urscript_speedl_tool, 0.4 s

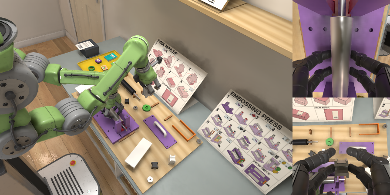R 72 595 600, 29 93 24, 63 0 -78, 19, tips 18 -18 146, 18 18 146, -18 19 147, -18 -18 147. L -109 821 609, -1 100 1, -78 0 -63, 28, tips 19 21 146, 18 -23 146, -18 -23 146, -18 21 146. Base. Camera 895, 7 74 67, 100 -9 0

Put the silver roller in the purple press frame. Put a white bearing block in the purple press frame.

speedl(in_tool([0.000, 0.000, 0.000, 0.00, 0.00, 0.00]), a=5) # right
rq_move(216) # right
set_thumb([0.000, 0.000, 0.000]) # right
set_index([0.000, 0.000, 0.000]) # right
set_middle([0.000, -0.003, 0.000]) # right
set_ring([0.000, 0.000, 0.000]) # right
speedl(in_tool([-0.001, 0.000, 0.013, 0.00, 0.00, 0.00]), a=5) # left
rq_move(227) # left
set_thumb([0.000, 0.000, 0.000]) # left
set_index([0.000, 0.000, 0.000]) # left
set_middle([0.000, 0.000, 0.000]) # left
set_ring([0.000, 0.000, 0.000]) # left
set_base([0.000, 0.000, 0.000])
